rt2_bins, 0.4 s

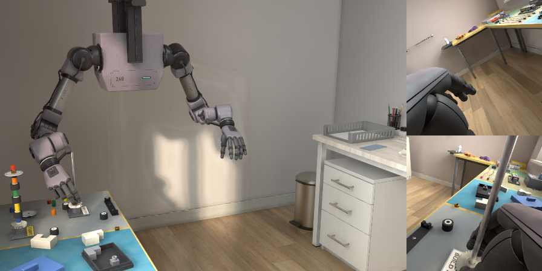R 510 -352 813, 12 40 -91, 99 -4 12, 24, tips 17 27 124, 22 67 125, 5 66 125, -11 40 66, -27 38 59. L 403 306 862, 21 -17 -96, -97 4 -22, 96, tips 15 12 123, 26 -105 124, 5 -106 125, -16 -106 122, -40 -102 103. Base. Camera 2037 -574 1379, -88 41 -22, 42 91 0

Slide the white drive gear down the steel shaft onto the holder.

0 125 104 153 129 130 130 169 129 128 129 128 128 128 128 128 129 128 128 128 128 128 128 128 128 128 128 128 128 0 128 128 128 128 128 128 128 128 128 128 128 128 128 128 128 128 128 128
